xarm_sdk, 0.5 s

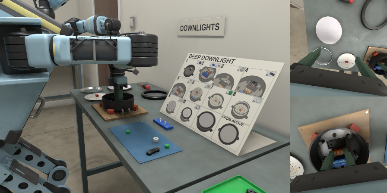R 396 -58 46, 1 1 -100, 9 -100 -1, 33. L 464 257 188, 0 0 -100, 0 -100 0, 110. Base. Camera 142 -955 335, 38 88 -28, 92 -39 1
right.set_servo_cartesian([396.1, -57.8, 46.5, -179.5, -0.4, 5.3])
right.set_gripper_position(252)
left.set_servo_cartesian([463.8, 256.9, 187.6, -180.0, 0.0, 0.0])
left.set_gripper_position(850)
base.move(0.0, 0.0, 0.0)

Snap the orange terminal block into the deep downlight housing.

right.set_servo_cartesian([396.2, -58.1, 49.6, -179.5, 0.1, 5.2])
right.set_gripper_position(11)
left.set_servo_cartesian([464.7, 256.9, 187.9, -180.0, 0.0, 0.0])
base.move(-0.2, -0.2, 0.0)
